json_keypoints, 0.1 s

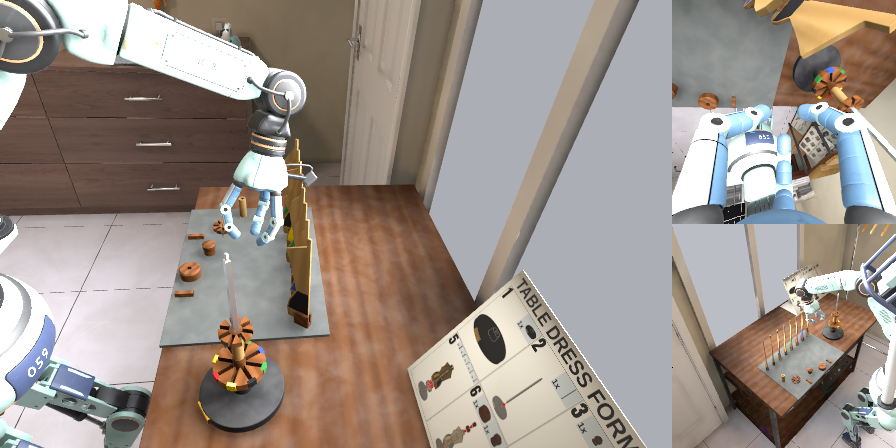R 457 88 235, -19 -33 -93, -17 -92 36, 37, tips 0 -26 146, 23 13 147, -23 13 146. Base. Camera 554 -508 717, 8 79 -61, 100 -4 7
{"arm": {"points": [479.6, 126.9, 345.9, 461.6, 113.9, 224.6, 452.1, 61.8, 244.8], "thumb": [0.0, -25.8, 146.4], "index": [22.9, 13.0, 146.5], "middle": [-23.3, 13.5, 146.3]}, "base": [0.0, 0.0, 0.000]}

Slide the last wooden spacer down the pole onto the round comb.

{"arm": {"points": [465.9, 172.1, 341.7, 447.1, 163.8, 220.7, 445.7, 114.6, 235.2], "thumb": [0.0, -23.1, 146.1], "index": [19.1, 11.1, 146.0], "middle": [-20.0, 11.5, 145.9]}}
